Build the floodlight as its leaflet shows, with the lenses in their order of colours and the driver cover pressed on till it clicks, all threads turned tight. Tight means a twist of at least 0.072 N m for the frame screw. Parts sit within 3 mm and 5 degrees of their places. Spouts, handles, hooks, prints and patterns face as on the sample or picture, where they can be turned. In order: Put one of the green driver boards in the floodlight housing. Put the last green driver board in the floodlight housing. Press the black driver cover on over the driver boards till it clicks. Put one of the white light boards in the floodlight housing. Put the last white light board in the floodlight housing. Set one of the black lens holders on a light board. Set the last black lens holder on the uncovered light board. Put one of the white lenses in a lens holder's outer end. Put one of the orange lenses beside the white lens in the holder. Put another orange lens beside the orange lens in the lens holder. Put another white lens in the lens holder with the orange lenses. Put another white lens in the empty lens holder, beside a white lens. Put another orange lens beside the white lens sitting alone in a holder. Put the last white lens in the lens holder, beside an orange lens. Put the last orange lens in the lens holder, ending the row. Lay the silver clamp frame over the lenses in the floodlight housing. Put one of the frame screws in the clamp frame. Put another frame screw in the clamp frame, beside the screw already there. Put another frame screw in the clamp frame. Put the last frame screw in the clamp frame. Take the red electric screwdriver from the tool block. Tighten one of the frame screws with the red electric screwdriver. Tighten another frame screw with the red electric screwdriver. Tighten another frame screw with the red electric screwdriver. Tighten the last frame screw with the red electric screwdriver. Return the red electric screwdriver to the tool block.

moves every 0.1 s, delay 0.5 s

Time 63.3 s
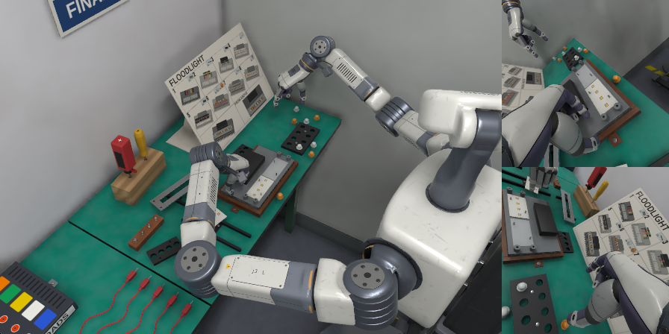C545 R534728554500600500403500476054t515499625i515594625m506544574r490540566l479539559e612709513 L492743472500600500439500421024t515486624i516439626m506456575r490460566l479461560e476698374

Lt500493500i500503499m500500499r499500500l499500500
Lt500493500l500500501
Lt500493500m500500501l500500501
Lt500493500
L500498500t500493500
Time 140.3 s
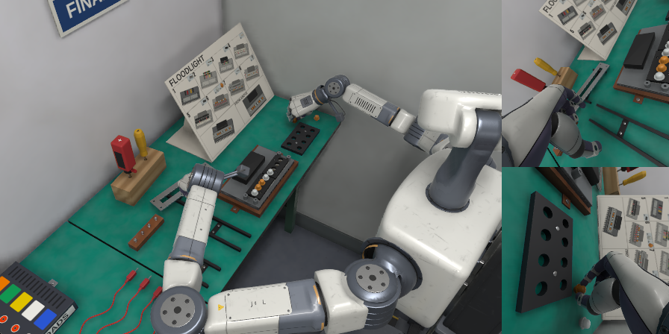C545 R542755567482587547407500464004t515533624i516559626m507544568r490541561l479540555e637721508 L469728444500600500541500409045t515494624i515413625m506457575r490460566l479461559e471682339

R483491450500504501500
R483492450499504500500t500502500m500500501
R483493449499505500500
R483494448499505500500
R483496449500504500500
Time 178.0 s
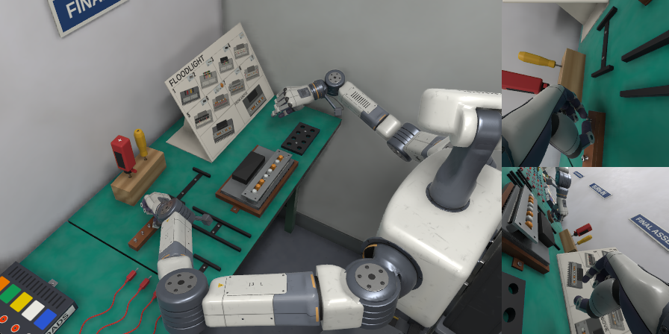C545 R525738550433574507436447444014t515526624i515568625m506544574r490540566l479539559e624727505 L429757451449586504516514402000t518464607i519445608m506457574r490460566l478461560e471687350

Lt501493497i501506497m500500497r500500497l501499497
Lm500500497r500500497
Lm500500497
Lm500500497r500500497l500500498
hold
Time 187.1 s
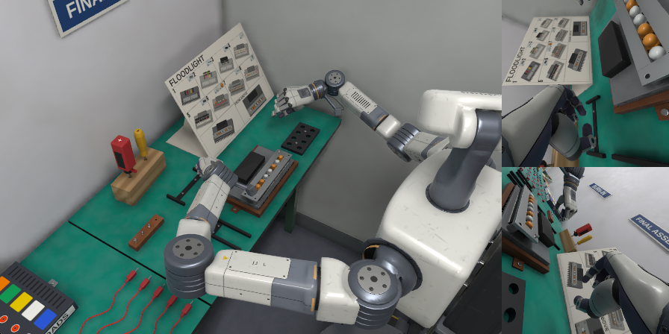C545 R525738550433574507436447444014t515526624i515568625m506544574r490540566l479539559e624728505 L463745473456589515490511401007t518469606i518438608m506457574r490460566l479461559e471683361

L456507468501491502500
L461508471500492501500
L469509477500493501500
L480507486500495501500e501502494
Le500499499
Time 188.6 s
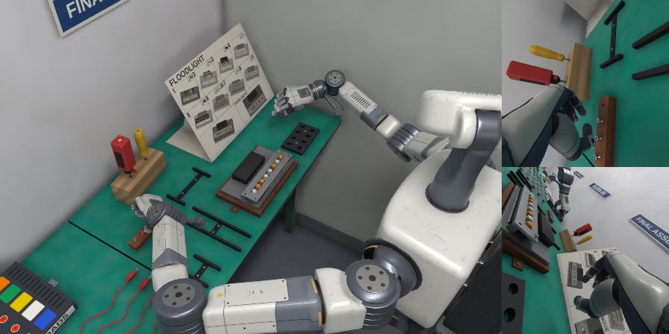C545 R525738550433574507436447444014t515526624i515568625m506544574r490540566l479539559e624728505 L425751444449586504516514402007t518469606i518438608m506457574r490460566l479461559e471685343

L500500500t500495500i501505500
hold
hold
Li500505500
Lt500499500i500505500
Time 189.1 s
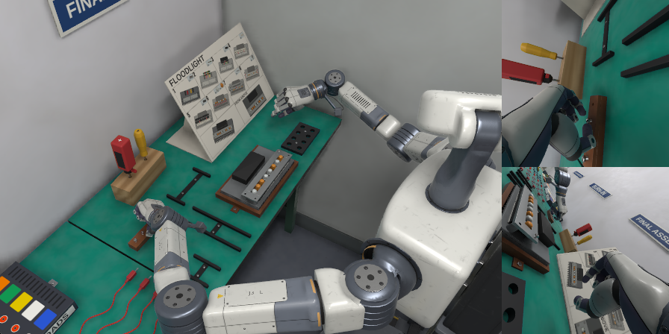C545 R525738550433574507436447444014t515526624i515568625m506544574r490540566l479539559e624728505 L425757445449586503516514402007t518469606i518438608m506457574r490460566l479461559e471689344

Lt500499500i500505500
Lt499500500i500501500
Lt500499498i500502498
Lt501497497i501504497m500500497r500500498l500500498
Lt501495497i501506497r500500497
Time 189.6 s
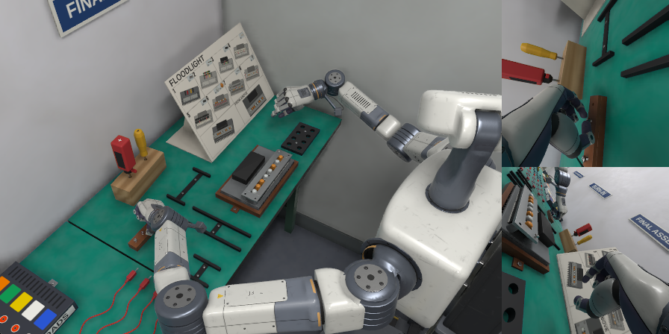C545 R525738550433574507436447444014t515526624i515568625m506544574r490540566l479539559e624728505 L425757445449586504516514402000t518464606i519444608m506457574r490460566l479461559e471689344

Li501505497m500500497l501500497
Lt500494497i501506497m500500497r500500497
Lt500493497m500500497r500500497l501500498
Lt501493497m500500497l500500498
Lm500500497r500500497l500500498
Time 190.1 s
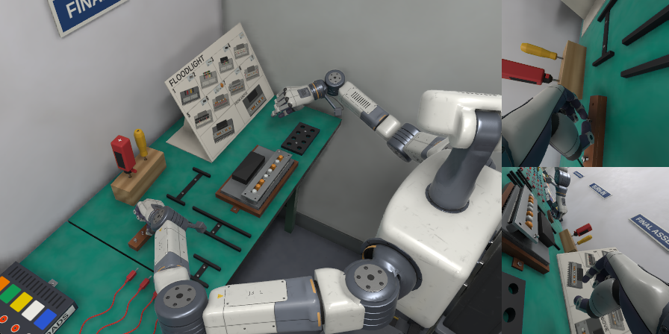C545 R525738550433574507436447444014t515526624i515568625m506544574r490540566l479539559e624728505 L425757445449586504516514402000t518464606i519446608m506457572r490460564l479461558e471689344

hold
L500498500t501494497m500500497r499500497l500499498
L500495500t501495497i501505497m500500497r499499498l500499498
L500492500t501495498
L500492500t500496498m500499498r500499499l500499499
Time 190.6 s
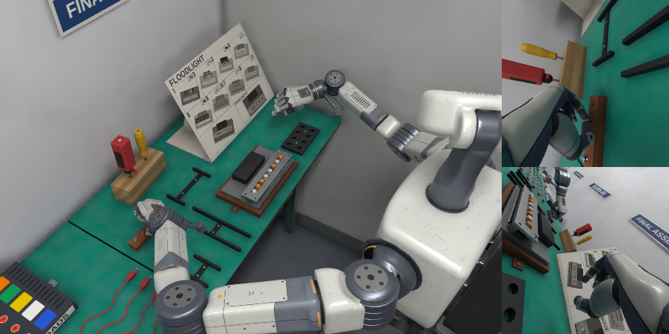C545 R525738550433574507436447444014t515526624i515568625m506544574r490540566l479539559e624728505 L425757445449586504516514402000t518464606i519446608m507456568r491460561l479460555e471689344

L505490503500501500500i501505498r500499499l500499499
L514488509500503500500r500498499
L527485517500505500500i501504498
L539485525500506500500
L547487530500506500500e499496517
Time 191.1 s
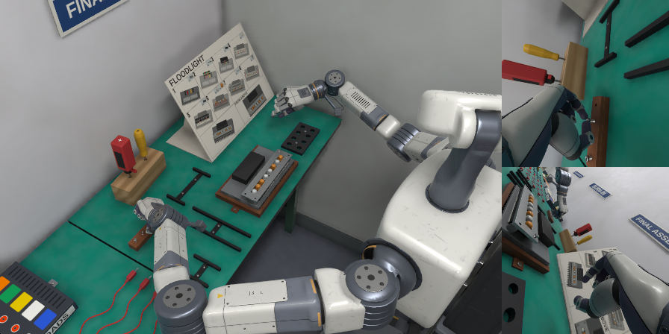C545 R525738550433574507436447444014t515526624i515568625m506544574r490540566l479539559e624728505 L425754445449586504516514402000t518464606i519446608m507456564r490459558l479459552e471688344

L549491531500506500500t501496498m500500501e500499519
L549492531500507500500e500498521
L548493530500507500500l500500501e501500524
L549494530500507500500e502501527
L549493531500507500500e503500528
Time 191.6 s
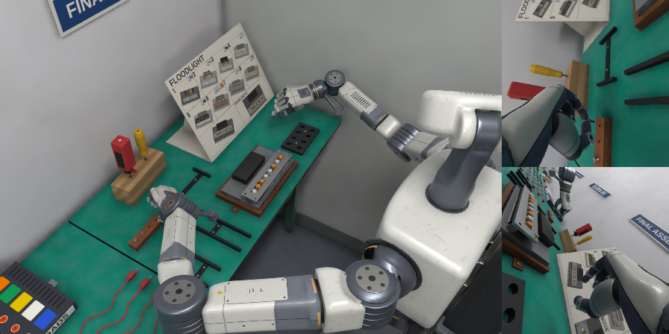C545 R525738550433574507436447444014t515526624i515568625m506544574r490540566l479539559e624728505 L437748452449586507510514401000t517464606i519446609m507455563r490458556l478458551e471686346

L549495531500507500500e505503533
L550496531500507500500e506502533
L549496531500506499500e508501535
L548496530500506500500e510502536
L549496531500507500500e512502537
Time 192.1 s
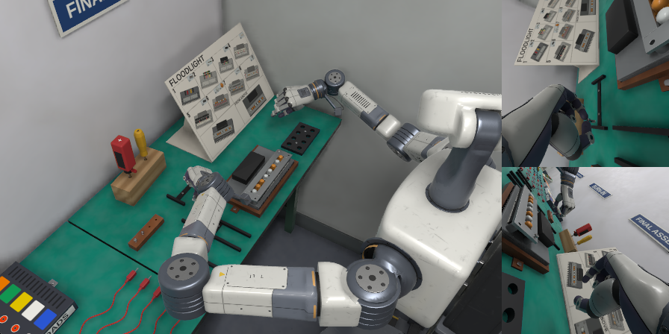C545 R524738551433574507436447444014t515526624i515568625m506544574r490540566l479539559e624728505 L461744468450586513498514401000t518464606i519446608m507455564r490458557l478458552e471685357

L549497531500507500500e514503537
L549497531501507500500e516500538
L550498531501507500500
L549498531500507500500
L550498531500507500500
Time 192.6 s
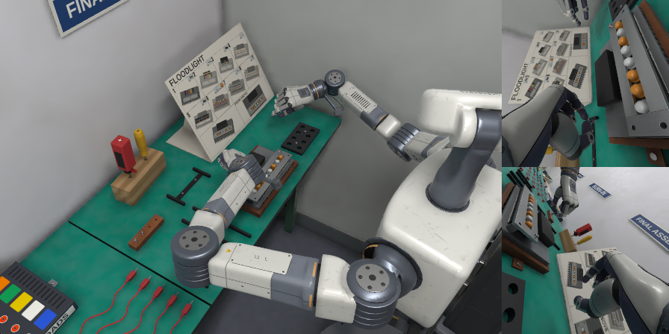C545 R525738550433574507436447444014t515526624i515568625m506544574r490540566l479539559e624727505 L485742484452586518487514402000t518464606i519446608m507455564r490458557l478458552e474686374

L549500531500507500500
L549501530500507500500e529502537
L543503527500506500500e527502531
L535505522501505500500e522507522
L522507514e515512513
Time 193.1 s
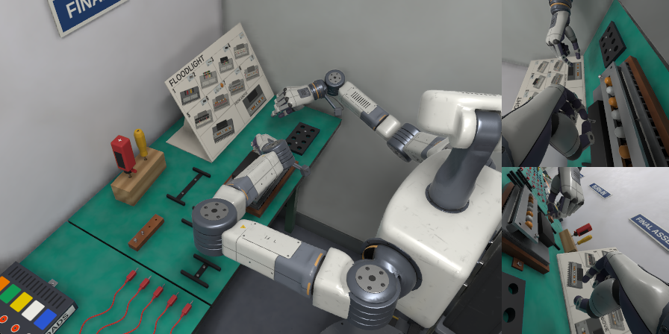C545 R525738550433574507436447444014t515526624i515568625m506544574r490540566l479539559e624728505 L512741501455586525474514404000t518464606i519446608m507455564r490458557l478458552e485687397

L510503506e506508504
Le501504500
L500499500500501500500
hold
hold
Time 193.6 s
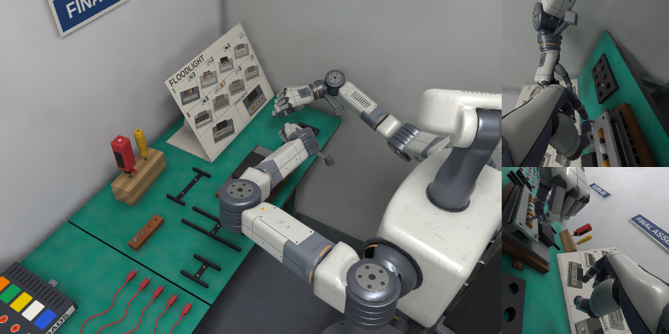C545 R525738551433574507436447444014t515526624i515568625m506544574r490540566l479539559e624728505 L531742513457586529466514407000t518464606i519446608m507455564r490458557l478458552e495689409

L498505498
L497509496
L498508496
hold
hold
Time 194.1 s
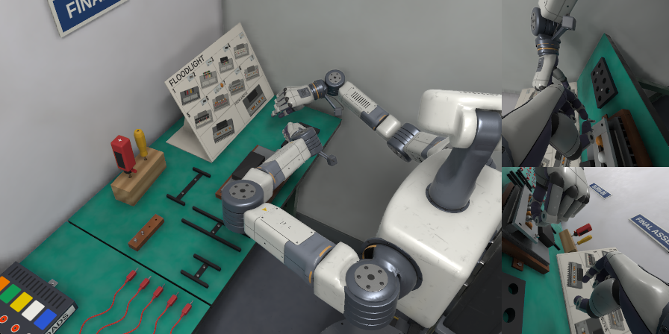C545 R525738550433574507436447444014t515526624i515568625m506544574r490540566l479539559e624728505 L532743514457586529465514407000t518464606i519446608m507455564r490458557l478458552e497691411

L499501501
hold
L499502500
L500502500
L500503500
L500503500
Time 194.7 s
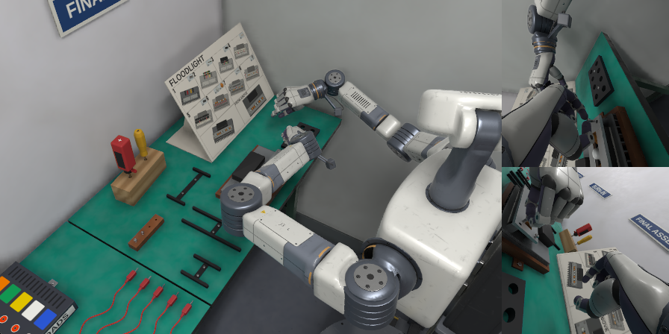C545 R525738550433574507436447444014t515526624i515568625m506544574r490540566l479539559e624728505 L532745513457586529465514407000t518464606i519446608m507455564r490458557l478458552e496693410

L500503500
L500502500
hold
hold
L500502500
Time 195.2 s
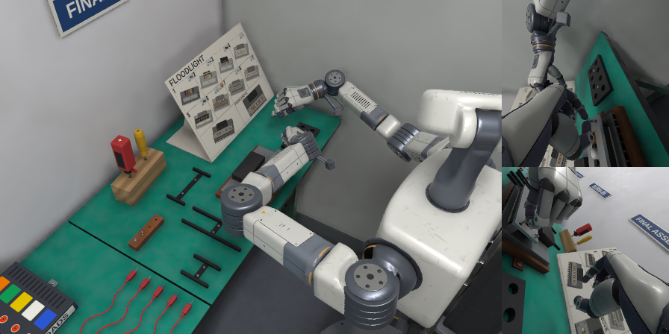C545 R525738550433574507436447444014t515526624i515568625m506544574r490540566l479539559e624728505 L531746513457586529465514407000t518464606i519446608m507455564r490458557l478458552e497693410

L500503500t501497499
L500503500t500499499i500501499
Lt500501500i500499500
Lt500504500i500496500
L500499500t500506501i500494500
Lt500504500i499492500m500501504r500501502l500500502
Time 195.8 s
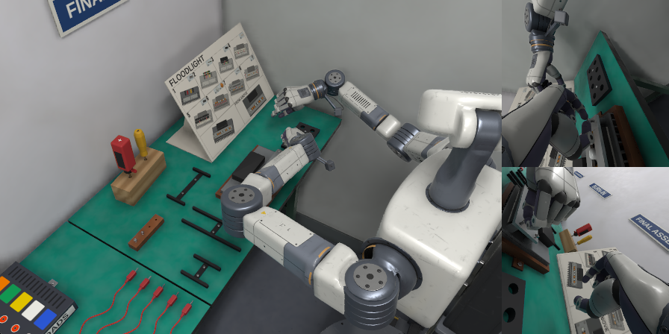C545 R525738550433574507436447444014t515526624i515568625m506544574r490540566l479539559e624728505 L531747513457586529465514407000t518464606i519446608m507455564r490458557l478458552e497694410

Lt500501500m500500506r500502506l501503503
Lm500500506l500501503
Lm500500506
Lr500500502l500500502
L500496500m500501503r500500502
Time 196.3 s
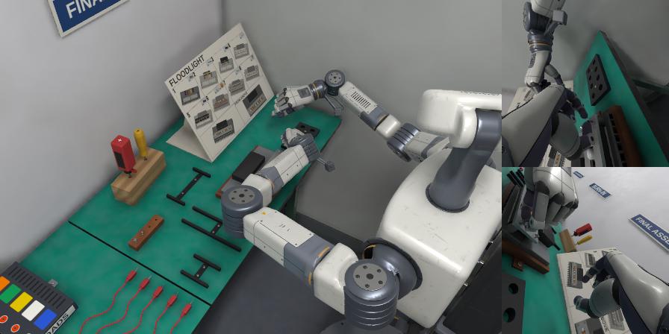C545 R525738550433574507436447444014t515526624i515568625m506544574r490540566l479539559e624728505 L531748513457586529465514407005t518469607i519442608m507455564r490458557l478458552e497694410

L500489500r500500502
L494485496500499500500r500500502l501500502
L484489490500498500500r500500502
R497499494 L471495482500496500500e481494481
R490497484 L462498474500495500500l500500501e475495472
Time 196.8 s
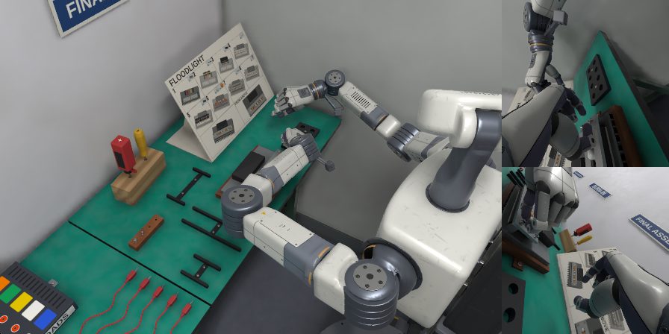C545 R525738550433574507436447444014t515526624i515568625m506544574r490540566l479539559e624728505 L531748513457586529465514407007t518469606i518437608m507456573r490460563l478460556e497694410

R483496472 L456499470500494500500e473494467
R477497462 L454500469500493500500l500501501
R473499456 L453501469499493500500
R472501454 L454501470499494500500
R472501454 L453501470500494500500
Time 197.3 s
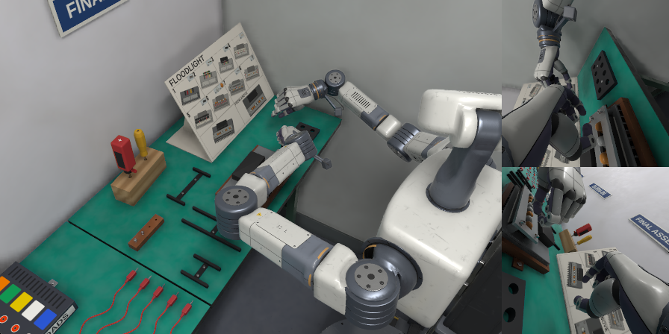C545 R524738550433574507436447444014t515526624i515568625m506544574r490540566l479539559e624728504 L526743510457586528467514407007t518469606i518437608m507457574r490460566l479460558e492691405

R472502453 L454502470500494500500e483496463
R472501454 L454502469500494500500e485495463
R473502454 L455502470500494500500e487494463
R476502459 L454502469500493500500
R481502467 L454502470500493500500
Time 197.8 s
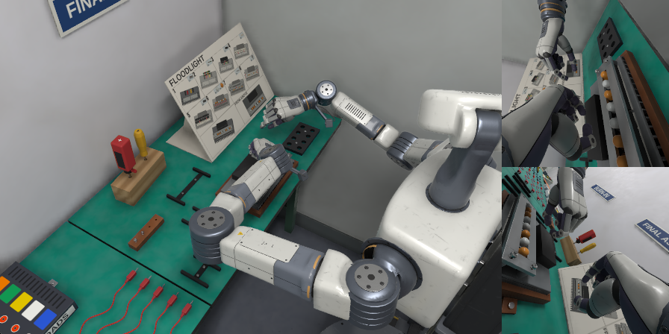C545 R513737532433574507436447444014t515526624i515568625m506544574r490540566l479539559e624734500 L503743494454586523478514404007t518469606i518437608m507457574r490460566l479461559e480690388

R487501479 L453503469499494500500
R494500491500500501500 L454503470499494500500
R499500498 L454503470500494500500e496495469
L454503470500493500500e497493470
L454503470500494500500
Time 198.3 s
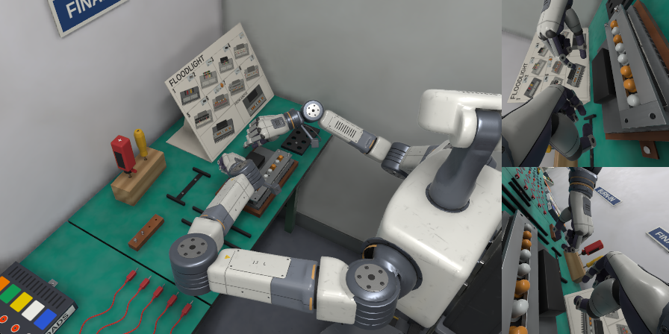C545 R500738509433574507436447444014t515526624i515568625m506544574r490540566l479539559e619739494 L480744479452586519488514402007t518469606i518437608m507457574r490460566l479461559e473688369

L454504470500494500500
L453504469500494500500
L454505470500493500500
L454505469500493500500
L455507470500494500500e501496485
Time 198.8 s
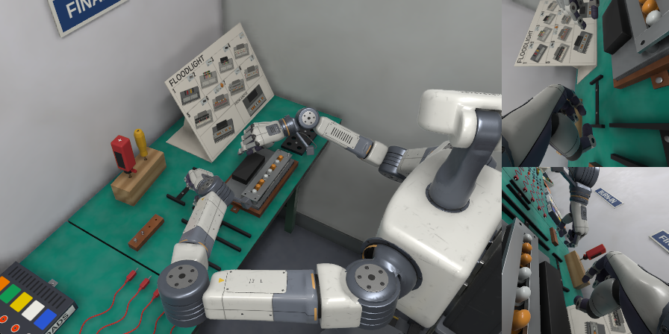C545 R497738504432573507436447444014t515526624i515568625m506544574r490540566l479539559e617740493 L457745463450586513499514401007t518469606i518437608m507457574r490460566l479461559e471687353

L460508473500495500500
L468508479500495500500
L480507487
L491504494
hold
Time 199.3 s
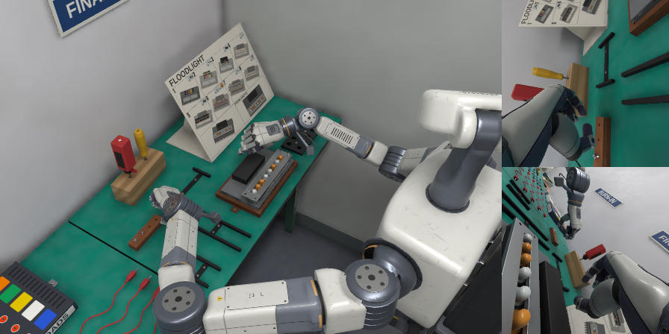C545 R497738504432573507436447444014t515526624i515568625m506544574r490540566l479539559e617740493 L434747447449586507510514401007t518469606i518437608m507457574r490460566l479461559e471686341

hold
hold
hold
L500507501
L500513501
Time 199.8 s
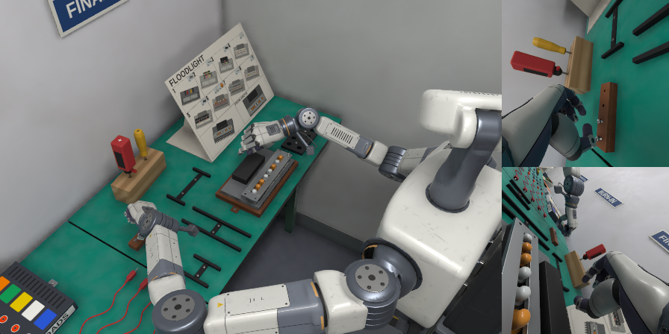C545 R497738504432573507436447444014t515526624i515568625m506544574r490540566l479539559e617740493 L421751438449586504516514402007t518469606i518437608m507457574r490460566l479461559e472686338

L501516500
L500513500
L500508500500500501500
hold
hold
Lt499495500i500506500
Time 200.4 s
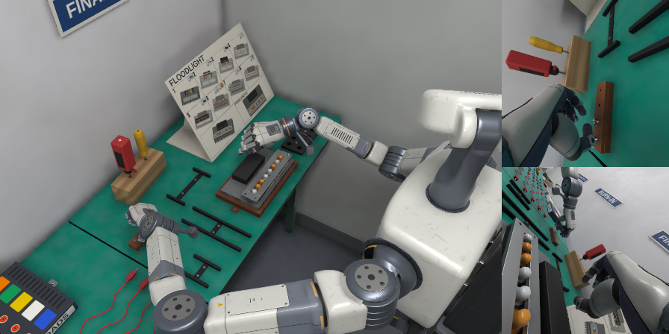C545 R497738504432573507436447444014t515526624i515568625m506544574r490540566l479539559e617740493 L421754438449586504516514402007t518469606i518437608m507457574r490460566l479461559e472687339

hold
hold
Lt500498500i501506500
Li501506500
Lt501499500i501506499
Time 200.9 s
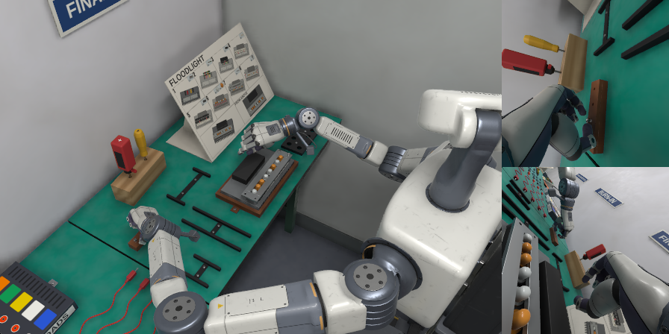C545 R497738504432573507436447444014t515526624i515568625m506544574r490540566l479539559e617740493 L421757438448585504516514402007t518469606i518437608m507457574r490460566l479461559e472689339

Lt500501499i500501498
Lt501498497i501503497m500500499r500500499l500499499
Lt501496497m500500497r500500497l501500497
Lt501494497i501505498
Lm500500497r500500497l501499497
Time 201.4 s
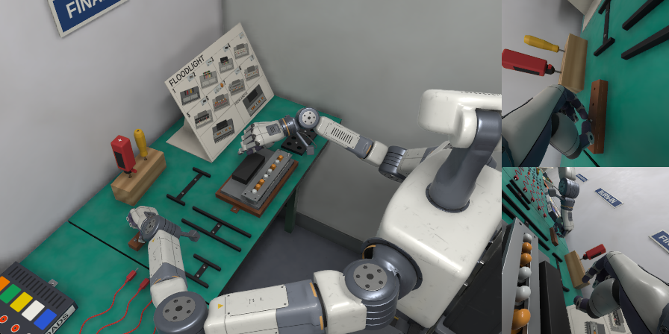C545 R497738504432573507436447444014t515526624i515568625m506544574r490540566l479539559e617740493 L421757438448585504516514402000t517464607i519446609m507457574r490460566l479461559e472689339

Lt501493497i501506497m500500497r500500497l501499497
Lm500500497
Lm500500497r500500497l500500498
L500499500t500494497i500506497m500500497r500500497l500500498
L500496500t501495497i500505497m500500497l500500498
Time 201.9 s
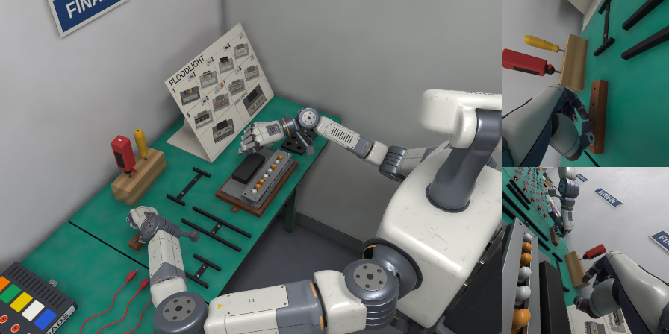C545 R497738504432573507436447444014t515526624i515568625m506544574r490540566l479539559e617740493 L421757438448585504516514402000t518465606i519446608m507457571r490460563l479461557e472689339

L500493500t501495498i500505498m500500497r500499497l500499498
L500491500t501496498
L505488501i501504498m500499498
L515484504500501500500r499499499l500499499
L529482508500502500500r499498500l500499500e500492495
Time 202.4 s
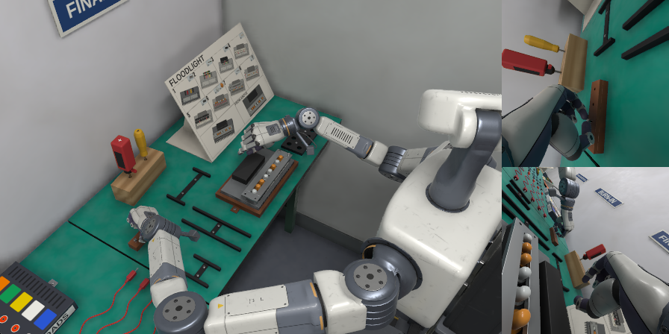C545 R497738504432573507436447444014t515526624i515568625m506544574r490540566l479539559e617740493 L421756438448586504516514402000t517465606i519446608m507457567r490460559l479460553e472689339

L543483512500503500500m500499500e500493496
R500500500 L553486514500504500500
L556489515500504499500
L556491515500504499500m500500501
L555493515499504500500
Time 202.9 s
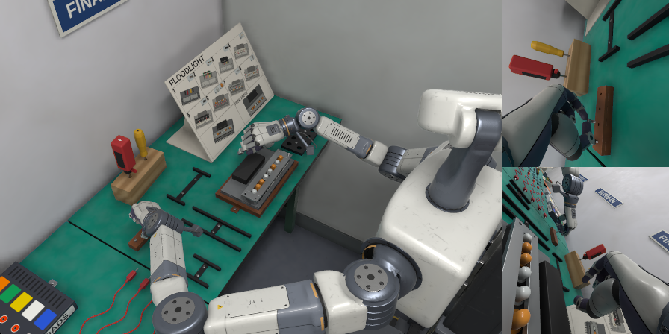C545 R497738504432573507436447444014t515526624i515568625m506544574r490540566l479539559e617740493 L425751439448586505515514402000t518465606i519447609m507456563r490458557l478459551e472687338

L557494515499505500500e498501515
L556495515500505500500e498500518
L557496516500504500500
L556498515500504500500
L551500514500504499500
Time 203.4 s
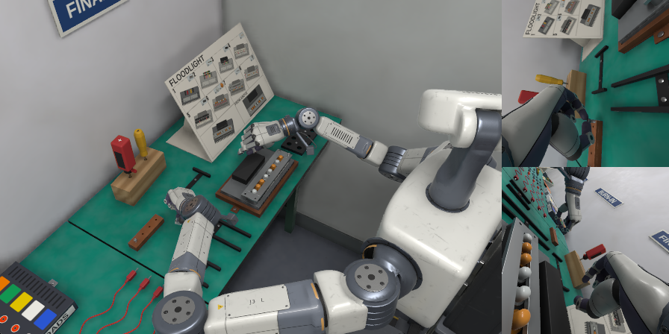C545 R497738504432573507436447444014t515526624i515568625m506544574r490540566l479539559e617740493 L451744446449586508509514401000t518465606i519447609m507455564r490457557l478458552e472686338

L541501511500503499500
L526502507
L512502503500501500500
hold
hold
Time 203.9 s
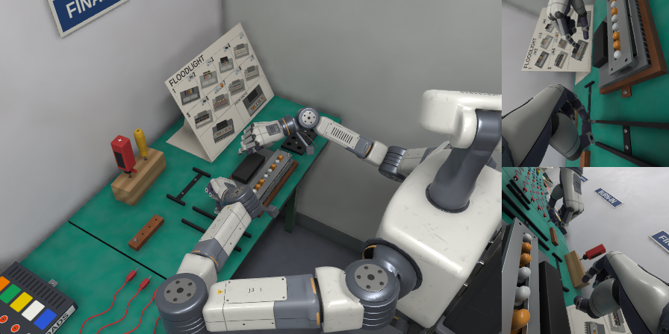C545 R497738504432573507436447444014t515526624i515568625m506544574r490540566l479539559e617740493 L481742455450586512501514401000t518465606i519447609m507455564r490457557l478458552e471689350

hold
hold
L505499508
L510498517e502498522
L516499527500500499500
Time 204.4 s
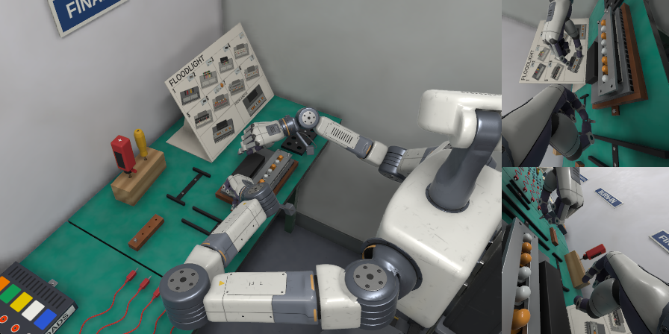C545 R497738504432573507436447444014t515526624i515568625m506544574r490540566l479539559e617740493 L488743457450586513499514401000t518465606i519447609m507455564r490457557l478458552e472691355

L518501530
L516506526
L511508518
L505506508
hold
hold
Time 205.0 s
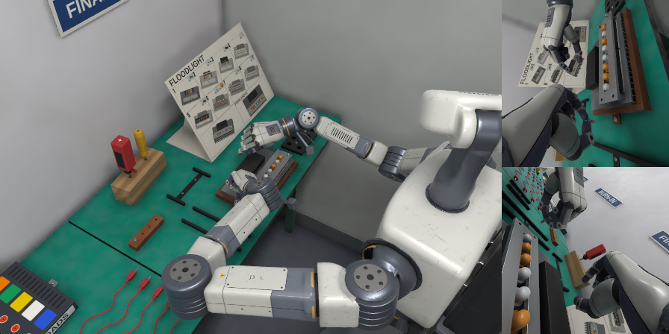C545 R497738504432573507436447444014t515526624i515568625m506544574r490540566l479539559e617740493 L492743464451586513499514401000t518465606i519447609m507455564r490457557l478458552e473691365

L500500500
hold
L500501500
L500502500
L499503500
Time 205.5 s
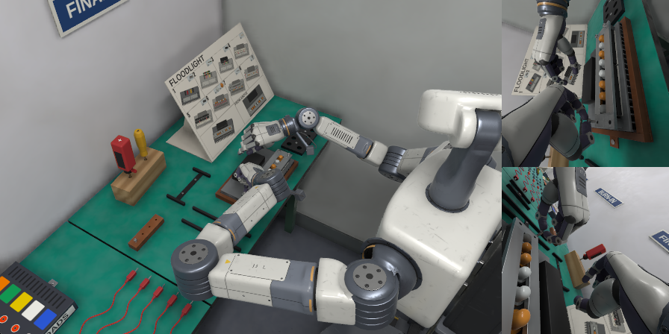C545 R497738504432573507436447444014t515526624i515568625m506544574r490540566l479539559e617740493 L496745471451586513499514401000t518465606i519447609m507455564r490457557l478458552e474694371

L499503500
L500502500
L500502500
L500503500
L500503500
L500502500
L500501500
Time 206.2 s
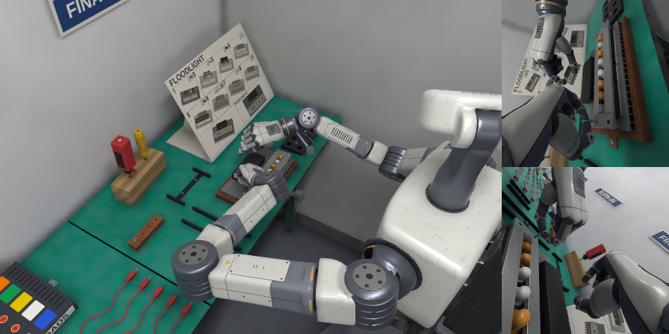C545 R497738504432573507436447444014t515526624i515568625m506544574r490540566l479539559e617740493 L496746471451586513499514401000t518465606i519447609m507455564r490457557l478458552e475694371

hold
hold
hold
L500501500
L500502500t500497498i500503498
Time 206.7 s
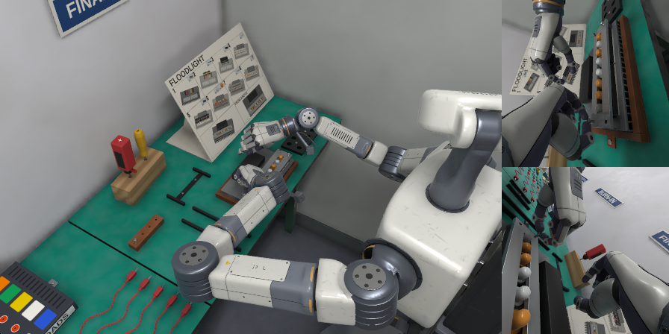C545 R497738504432573507436447444014t515526624i515568625m506544574r490540566l479539559e617740493 L496747471451586513499514401000t518465606i519447609m507455564r490457557l478458552e475695371

L500503500t500499499i500501499
Lt500501500i500499500
Lt500504500i500496500
L500499500t500506501i500494500
Lt500504500i499491500m500501504r500500502l500500502
Lt500501500m500500506r501503504l501502505
Lt500499500i499496500m500500506r500501504l500501503
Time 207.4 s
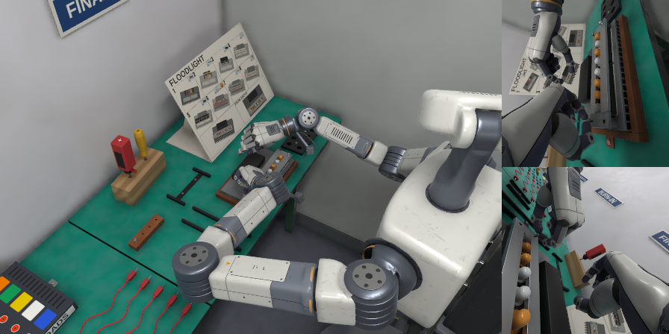C545 R497738504432573507436447444014t515526624i515568625m506544574r490540566l479539559e617740493 L496748471451586513499514401000t518465606i519447608m507455564r490457557l478458552e475695371

Lm499500506l501502505
Lr500500502l500501504
L500496500m500501503r500500502
L500488500r500500502e498490500
L494485497m500500501r500500502e497487496
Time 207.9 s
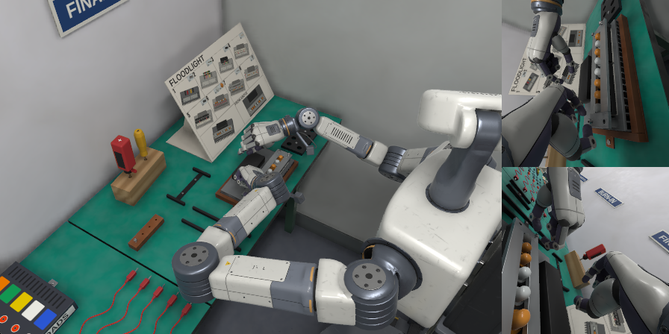C545 R497738504432573507436447444014t515526624i515568625m506544574r490540566l479539559e617740493 L496748471451586513499514401008t518470606i518437608m507456570r490459561l479460555e475695371

L484489492500499500500r500500502
L470495485499498500500
L459498480500497500500r500501501
L452500478500497500500r500501501
L450501476500497500500e495492463
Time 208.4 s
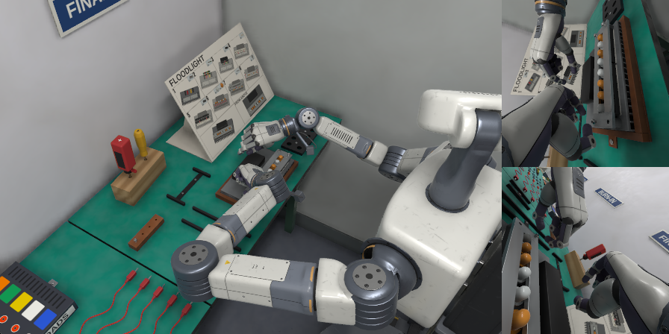C545 R497738504432573507436447444014t515526624i515568625m506544574r490540566l479539559e617740493 L495745471451586513499514401008t518469607i518437608m506457574r490459563l478461559e475694371

L450501476500497500500e497491466
L450502476500497500500e498491466
L451504476500497500500
L450504476500497500500
L450504476500497500500
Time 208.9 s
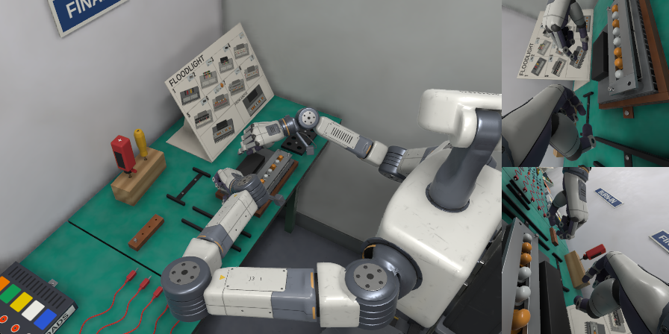C545 R497738504432573507436447444014t515526624i515568625m506544574r490540566l479539559e617740493 L478743462450586511503514401008t518469607i518437608m506457574r490460565l478461559e472690359

L450504476500497501500
L451505476500496501500e502495482
L450506476e502495485
L451507477500497500500e501494491
L451508477500497500500
